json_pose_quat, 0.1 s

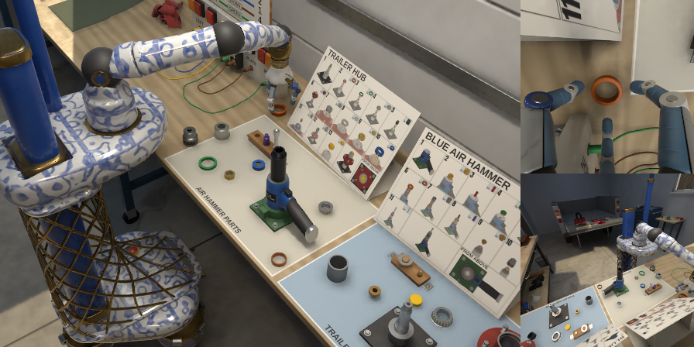R 631 -35 47, 1 0 -100, -84 55 -1, 76, tips 0 -46 147, 40 23 147, -39 23 147. Base. Camera -378 -1334 1231, 43 60 -68, 81 -58 0
{"arm": {"position": [0.631, -0.035, 0.047], "rotation": [0.003, -0.475, 0.880, -0.002], "gripper": 0.076, "thumb": [0.000, -0.046, 0.147], "index": [0.040, 0.023, 0.147], "middle": [-0.039, 0.023, 0.147]}, "base": [0.000, 0.000, 0.000]}

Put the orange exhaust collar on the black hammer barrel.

{"arm": {"position": [0.634, -0.036, 0.023], "rotation": [0.003, -0.473, 0.881, -0.002], "middle": [-0.040, 0.023, 0.147]}}
